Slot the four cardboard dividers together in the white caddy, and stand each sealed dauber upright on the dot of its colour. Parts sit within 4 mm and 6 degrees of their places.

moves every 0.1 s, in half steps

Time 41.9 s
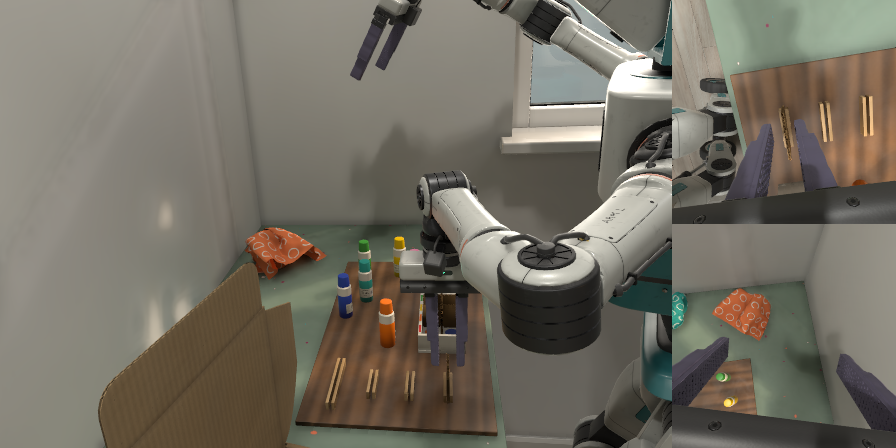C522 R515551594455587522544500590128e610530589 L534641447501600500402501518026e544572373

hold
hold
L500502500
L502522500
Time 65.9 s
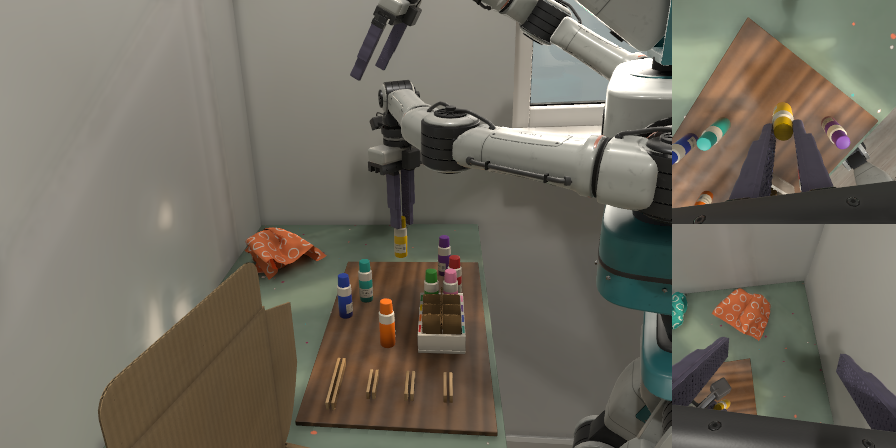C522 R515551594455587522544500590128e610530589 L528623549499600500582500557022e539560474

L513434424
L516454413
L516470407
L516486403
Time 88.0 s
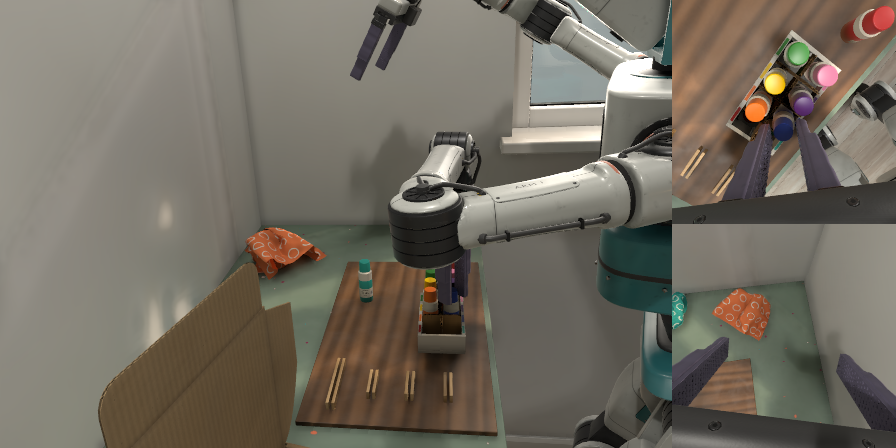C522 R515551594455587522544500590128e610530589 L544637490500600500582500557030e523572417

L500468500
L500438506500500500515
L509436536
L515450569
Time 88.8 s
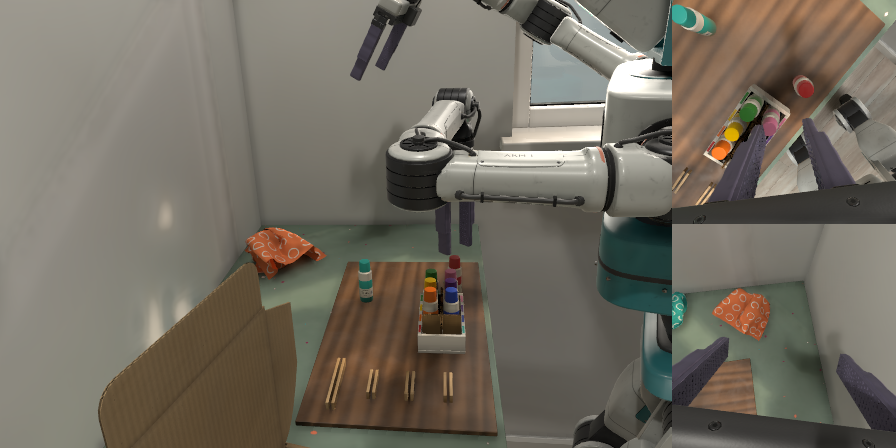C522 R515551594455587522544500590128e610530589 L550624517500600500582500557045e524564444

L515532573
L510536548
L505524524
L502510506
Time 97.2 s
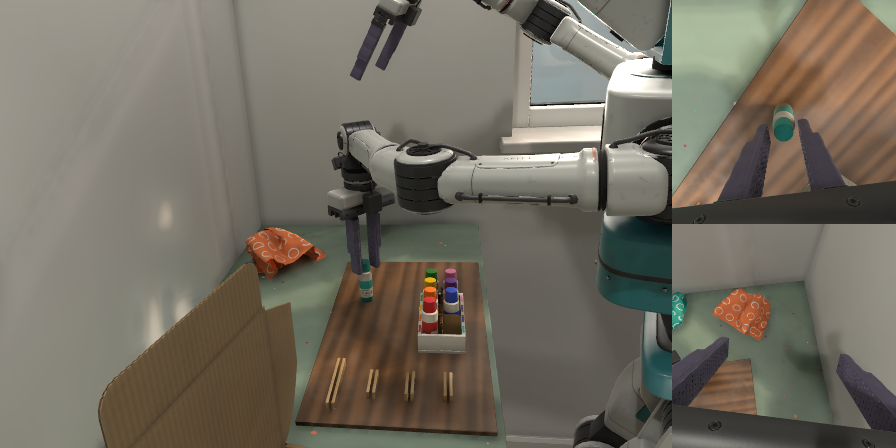C522 R515551594455587522544500590128e610530590 L507638529500600500582500557034e528570456

hold
hold
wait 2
L502466498
L506434492
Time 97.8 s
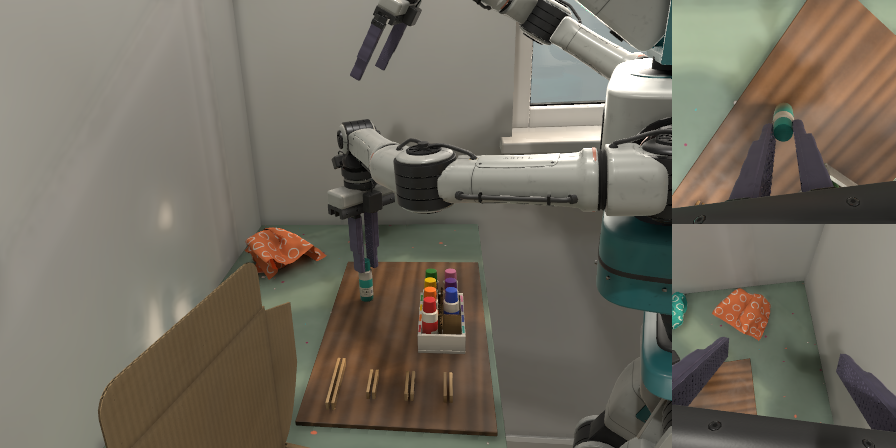C522 R515551594455587522544500590128e610530590 L507638529500600500582500557022e528568456

L517416477
L530414459
L540422444
L551438432
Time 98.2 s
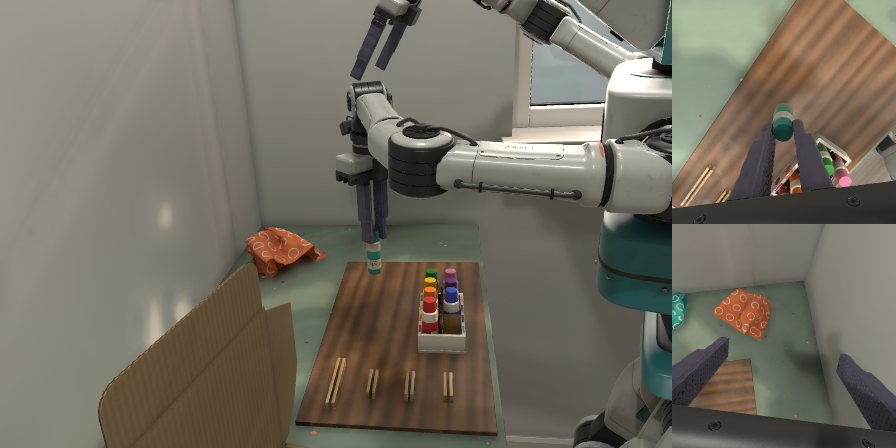C522 R515551594455587522544500590128e610530590 L513618521499600500582501557022e525560446

L557458422e487476421
L561474416
L563486414
L566496413
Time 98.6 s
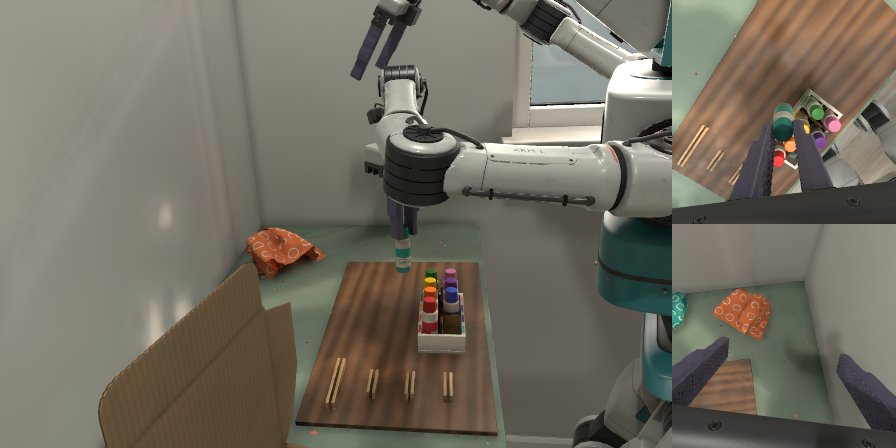C522 R515551594455587522544500590128e609531589 L526611503499600501582501558022e522557428

L566502413
L563504414
L553504428
L540506446
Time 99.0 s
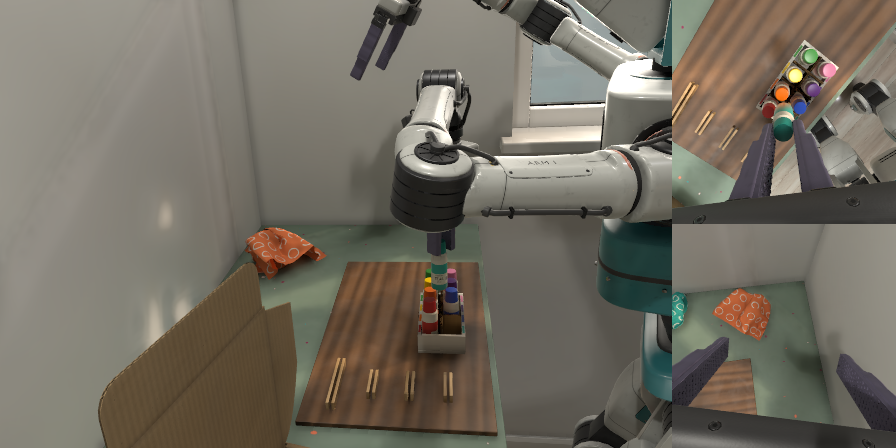C522 R515551594455587522544500590128e609531589 L539612485499600501582501558022e524558412

L523506471
L508504490
hold
hold
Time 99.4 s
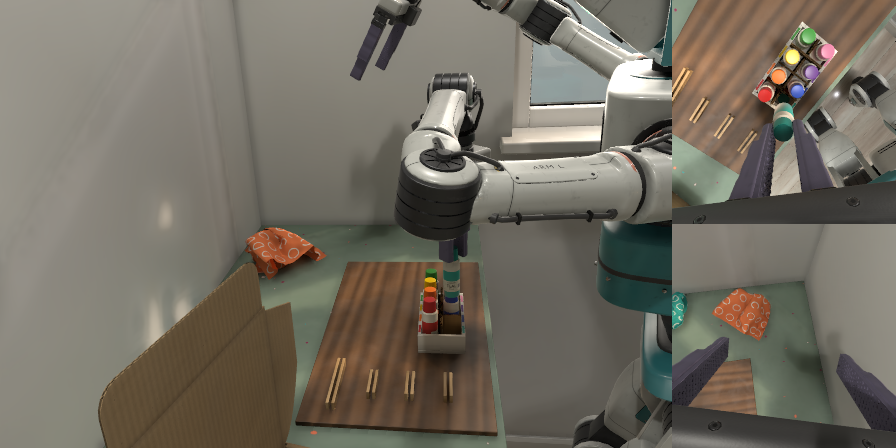C522 R515551594455587522544500590128e609531589 L542612481500600500582500558022e524558409

L500526500
L500554500
L498576500
L498584500500500502500e498532498
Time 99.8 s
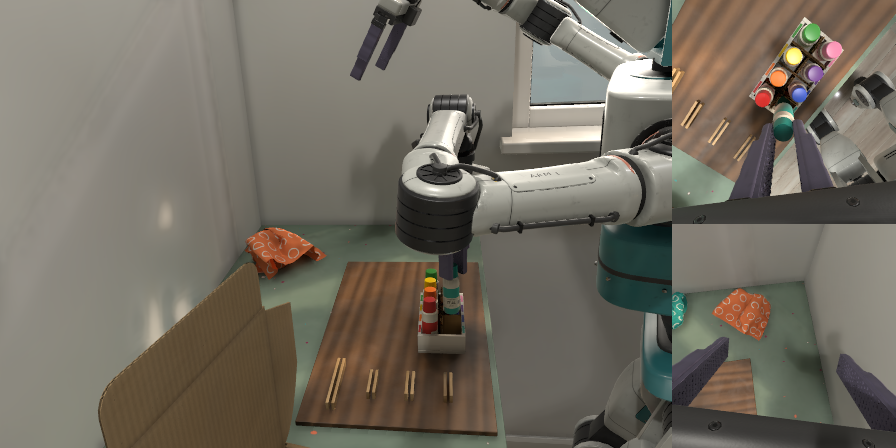C522 R515551594455587522544500590128e609531589 L542623481500600500582500558022e524564408

L500574500
L502556500
L502536500
L500520500500500500510
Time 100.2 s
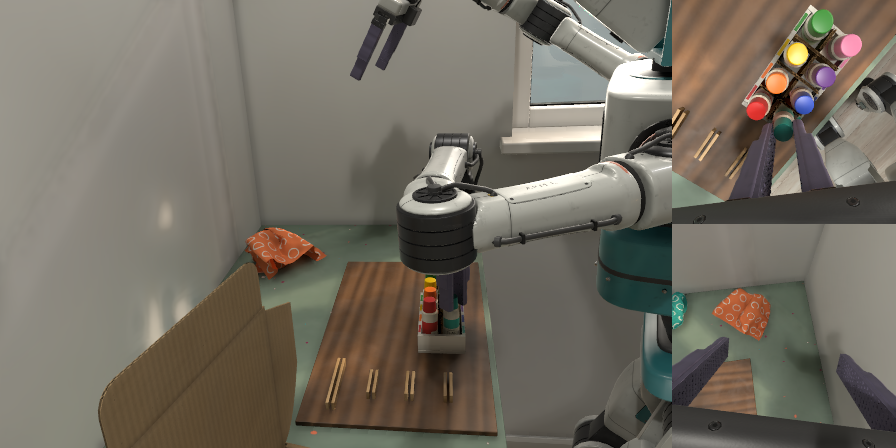C522 R515551594455587522544500590128e609531589 L542636481499600500582501557022e524569408

L500508500500500500508
L500502500
hold
hold
hold
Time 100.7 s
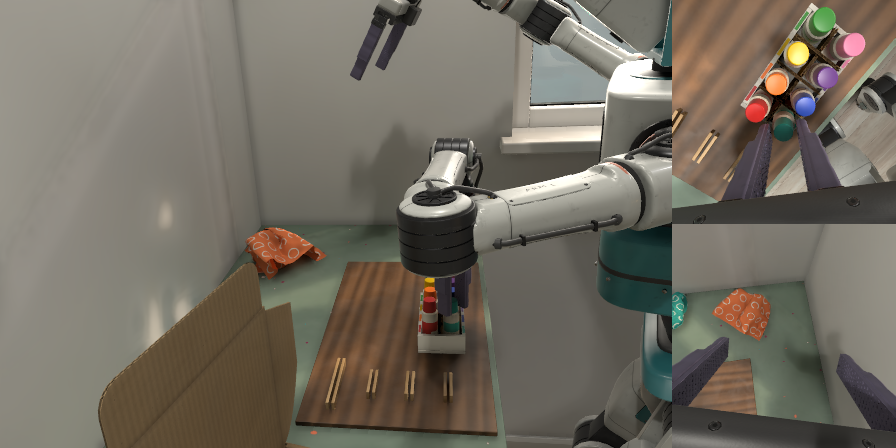C522 R515551594455587522544500590128e609531589 L542637481499600500582501557030e524570408

L500474500
L500446502
L498428506
L495420514500500498540
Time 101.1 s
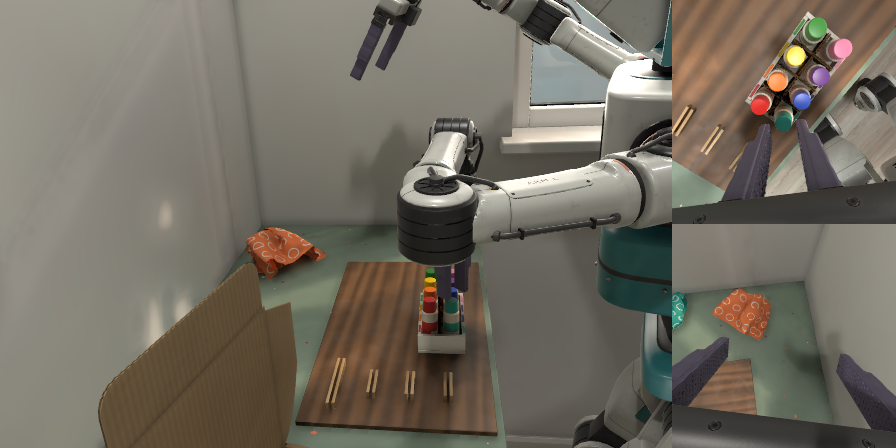C522 R515551594455587522544500590128e609531589 L542627482499600500582501558030e524565409

L491422532500500498540
L484432549500500500540
L477456565500500500540
L475482573500500498540
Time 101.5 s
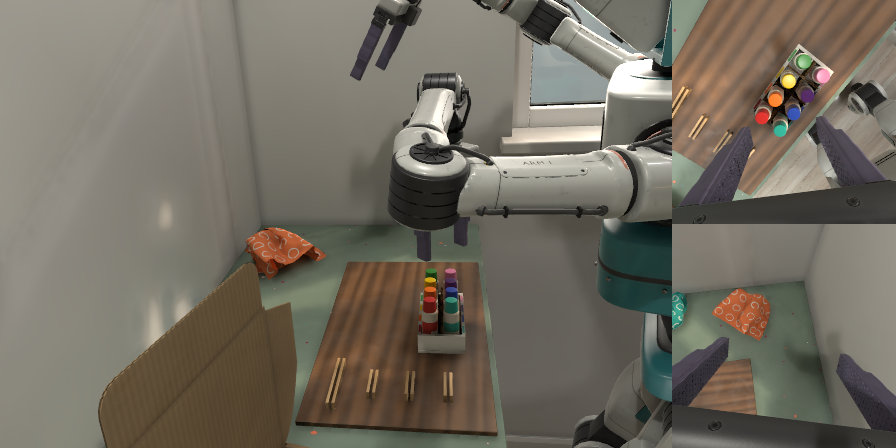C522 R515551594455587522544500590128e609531589 L538613492500600500582500558084e523559419

L477496565500500500540e498490558
L484500549500500500524e500492544
L491502528e501496524
hold
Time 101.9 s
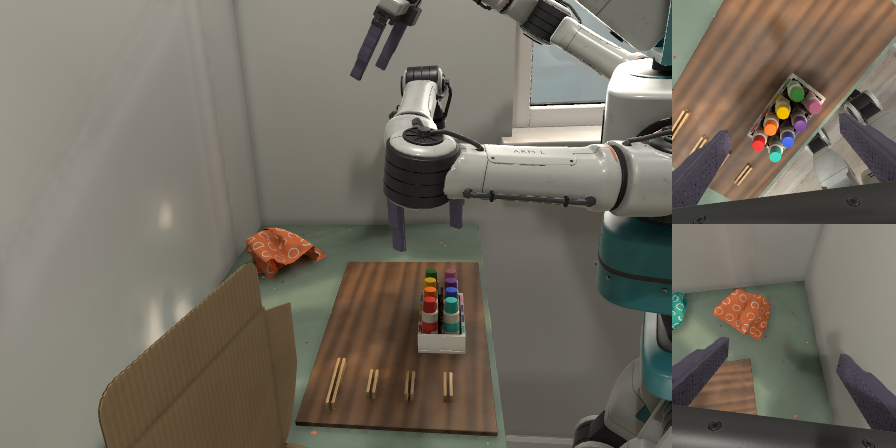C522 R515551594455587522544500590128e610531589 L535612502501600499582500557128e522557429

hold
hold
hold
hold
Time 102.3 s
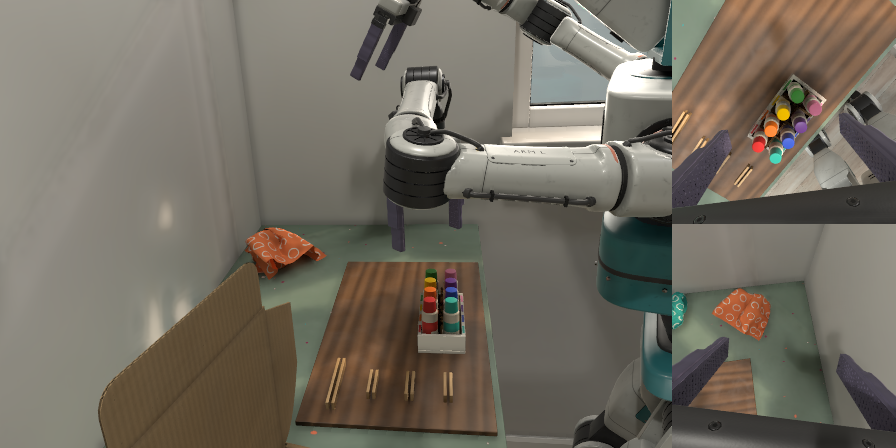C522 R515551594455587522544500590128e610531589 L535612503501600500582500558128e522557429

hold
hold
hold
hold
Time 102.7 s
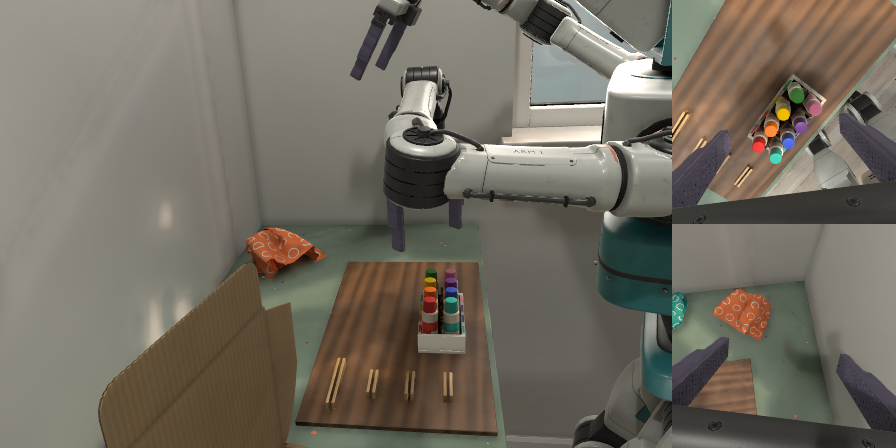C522 R515551594455587522544500590128e610531589 L535612503500600500582500558128e522557429

hold
hold
hold
hold
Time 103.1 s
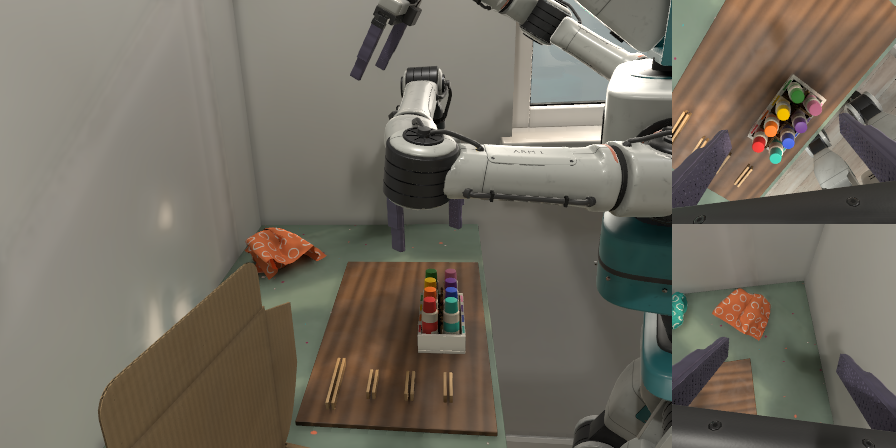C522 R515551594455587522544500590128e610531589 L535612503500600500582500558128e522557429

done
